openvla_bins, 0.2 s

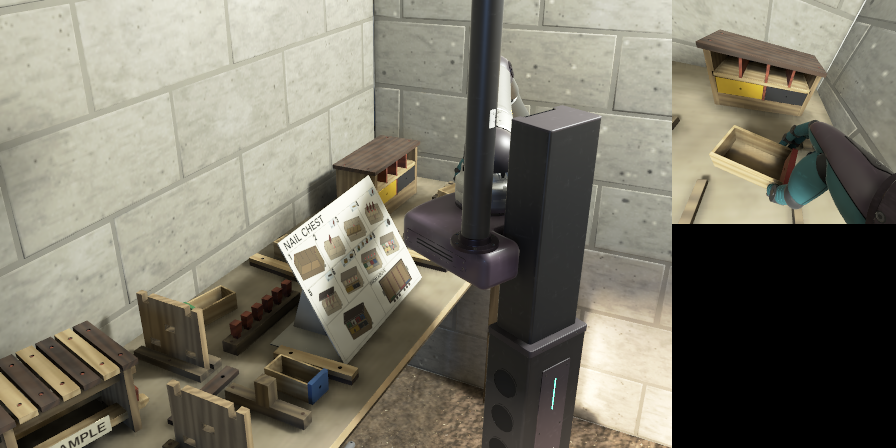R 396 -116 2147, -25 95 21, -63 -32 71, 54, tips 15 12 124, 24 81 125, 7 81 125, -10 42 56, -22 42 51. Base. Camera 930, -3 -90 -43

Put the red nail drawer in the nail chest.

116 120 131 127 167 152 103 128 128 128 128 128 128 128 128 128 128 128 128 128 128 128 128 128 128
